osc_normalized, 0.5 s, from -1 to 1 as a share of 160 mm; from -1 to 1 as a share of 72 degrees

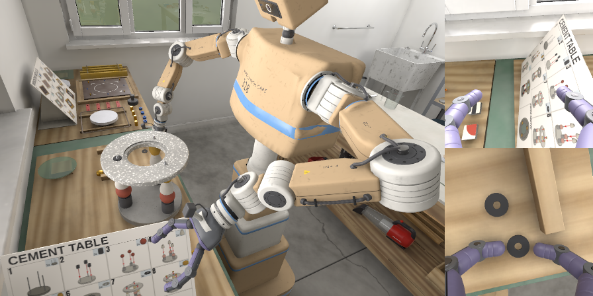R 367 -440 791, 22 -6 -97, -25 -97 0, 32, tips 0 -24 130, 0 25 130. L 516 381 1103, 81 0 -58, -1 -100 0, 98, tips 0 58 146, 0 -57 146. Base. Camera 572 700 1634, -38 -72 -59, -91 41 8

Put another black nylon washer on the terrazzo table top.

[0.002, 0.000, 0.000, 0.000, 0.000, 0.000, 0.58, 0.000, 0.000, 0.000, 0.000, -0.039, 0.000, 0.000, 0.000, 0.000, 0.000, 0.000, 0.000, -0.56, 0.000, 0.000, 0.000, 0.000, 0.000, 0.000, 0.000, 0.000, 0.000]
